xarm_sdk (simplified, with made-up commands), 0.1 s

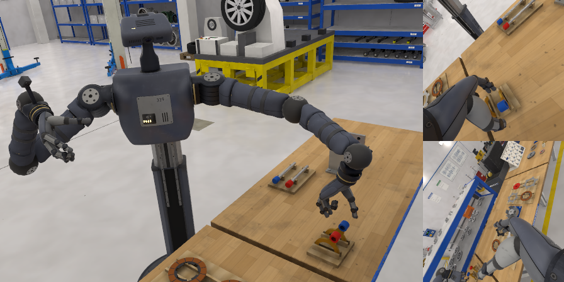R 480 -176 472, 20 96 -21, 89 -27 -37, 96, tips 15 -12 123, 21 106 124, 4 106 125, -13 107 122, -28 104 102. L 509 565 129, 22 21 -95, 68 66 30, 70, tips 15 -4 124, 24 -87 125, 6 -91 125, -10 -40 67, -22 -39 60. Base. Camera 1392 144 827, -91 4 -41, 8 99 -8
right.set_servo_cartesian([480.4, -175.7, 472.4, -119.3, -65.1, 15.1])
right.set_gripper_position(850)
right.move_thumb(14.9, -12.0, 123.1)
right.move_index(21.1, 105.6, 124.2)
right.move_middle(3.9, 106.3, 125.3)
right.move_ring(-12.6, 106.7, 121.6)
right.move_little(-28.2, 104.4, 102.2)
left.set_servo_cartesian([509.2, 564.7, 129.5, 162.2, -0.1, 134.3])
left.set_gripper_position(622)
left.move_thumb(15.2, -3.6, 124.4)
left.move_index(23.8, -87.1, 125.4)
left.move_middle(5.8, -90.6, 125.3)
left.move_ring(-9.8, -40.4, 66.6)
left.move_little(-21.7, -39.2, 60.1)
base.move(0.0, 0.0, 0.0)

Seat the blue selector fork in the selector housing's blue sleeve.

right.set_servo_cartesian([480.1, -176.0, 472.6, -119.2, -65.1, 15.0])
left.set_servo_cartesian([512.5, 569.2, 111.8, 161.9, 0.0, 134.3])
left.set_gripper_position(428)
left.move_thumb(15.1, -16.6, 124.4)
left.move_index(23.8, -74.8, 125.3)
left.move_middle(5.8, -78.6, 125.3)
left.move_ring(-9.8, -40.4, 66.4)
left.move_little(-21.5, -39.2, 60.0)
